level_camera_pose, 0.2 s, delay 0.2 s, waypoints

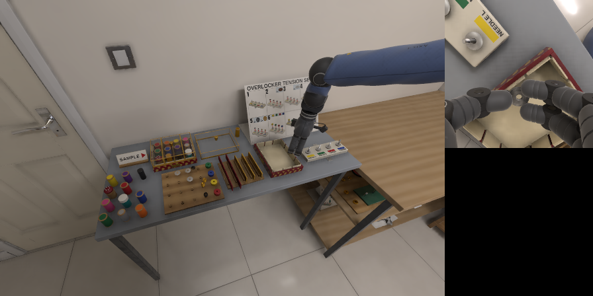R 330 585 605, -1 100 0, -46 -1 -89, 9, tips 0 -19 159, 15 11 161, -15 13 161. Base. Head 4 43. Camera 658, 0 69 73, 100 0 0
R582646401499600500454499411009t500500500i500500500m500500500 B500500500 E500500

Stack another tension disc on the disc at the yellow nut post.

R594646405500600500454500411000t500504498i500495497m500495497
